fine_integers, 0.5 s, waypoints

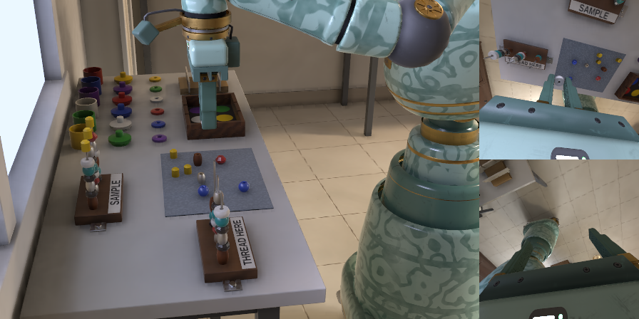R 334 -307 276, 0 0 -100, 0 -100 0, 110. L 528 462 162, 0 -1 -100, 12 -99 1, 19. Camera 501 1329 520, -2 -90 -44, -100 2 -1
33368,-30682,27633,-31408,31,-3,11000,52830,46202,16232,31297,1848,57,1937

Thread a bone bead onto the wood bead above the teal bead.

33392,-30676,27646,-31417,30,-7,11000,51999,52546,14266,31363,1875,61,26
